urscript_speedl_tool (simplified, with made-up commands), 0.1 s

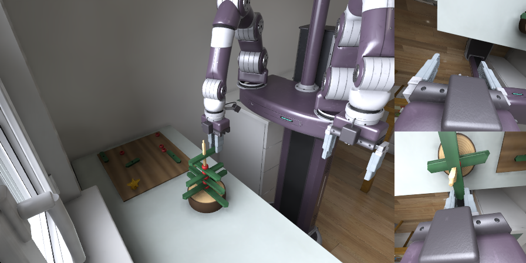R 35 527 750, 0 100 0, -64 0 77, 21. L 343 408 485, 0 100 0, -58 0 82, 94. Base. Camera 1529, -3 52 85, 100 6 0

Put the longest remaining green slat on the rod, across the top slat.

right: speedl(in_tool([0.003, -0.001, 0.100, 0.00, 0.00, 0.00]), a=5)
right: rq_move(221)
left: speedl(in_tool([0.004, -0.002, 0.001, 0.00, 0.00, 0.00]), a=5)
left: rq_move(0)
set_base([0.000, 0.000, 0.00])
